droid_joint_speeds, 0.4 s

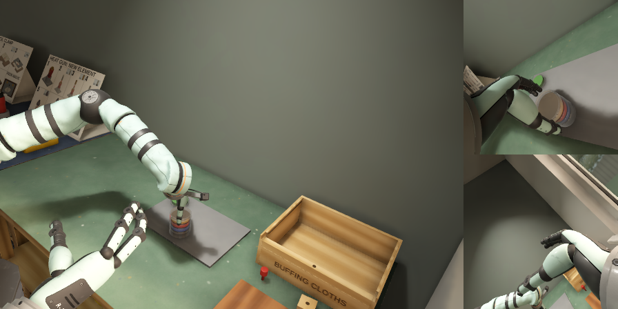R joints 28 63 37 128 -86 44 -114, 438 -258 407, 9 98 15, 96 -12 25, 81, tips 13 -10 103, 18 89 104, 3 90 105. L joints 125 40 -111 80 130 -114 173, 615 161 81, 0 0 -100, -23 -97 0, 72, tips 13 3 105, 18 -81 105, 3 -82 105. Torso joints 132. Base. Camera 481 -625 693, 29 84 -46, 96 -27 10

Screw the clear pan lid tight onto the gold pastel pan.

[0.00, 0.00, 0.00, 0.00, 0.00, 0.00, -0.01, 0.00, 0.000, 0.000, 0.000, 0.000, 0.000, 0.000, 0.000, 0.000, 0.000, 0.00, 0.00, 0.00, 0.00, 0.00, 0.00, 0.00, 0.33, 0.000, -0.028, 0.000, 0.000, 0.028, 0.000, 0.000, 0.027, 0.000, 0.000, 0.000, 0.000, 0.000]
